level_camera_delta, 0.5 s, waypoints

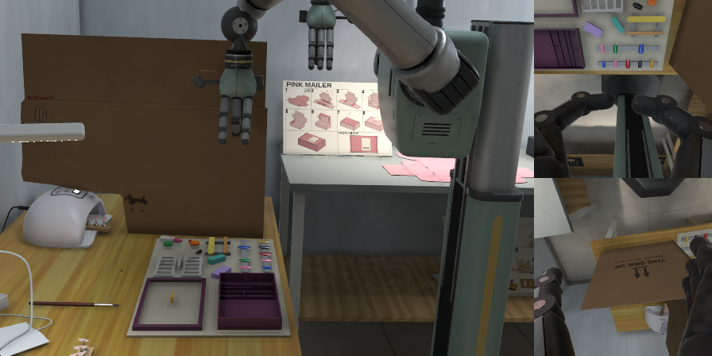R 143 132 1675, 0 100 0, -2 0 -100, 126, tips 0 -75 145, 23 74 147, 0 74 147, -23 74 147. L -56 268 1315, 0 100 0, 2 0 100, 16, tips 0 18 129, 23 -102 129, 0 -16 131, -23 -103 129. Base. Camera 565, 1 27 96, 100 -3 0

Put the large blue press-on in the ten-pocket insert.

R500500499500500500500 L514690538498494500499t500500501i500498500m500500499r500500500
